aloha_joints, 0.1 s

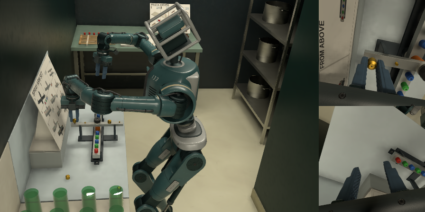R joints 101 75 -83 121 101 -95 4, 382 -301 216, 12 11 -99, -68 73 0, 44. L joints 99 12 -101 78 100 -82 154, 503 13 124, 1 -1 -100, -100 1 -1, 17. Torso joints 369. Base. Camera 311 1460 1043, -13 -86 -50, -99 12 6
[1.721, 0.210, -1.767, 1.359, 1.748, -1.432, 2.680, 0.15, 1.760, 1.312, -1.442, 2.107, 1.765, -1.652, 0.074, 0.40, 0.369, 0.000, 0.000, 0.000]

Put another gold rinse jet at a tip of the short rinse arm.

[1.711, 0.210, -1.772, 1.360, 1.738, -1.423, 2.681, 0.00, 1.760, 1.311, -1.442, 2.107, 1.765, -1.652, 0.075, 0.40, 0.369, 0.000, 0.000, 0.000]
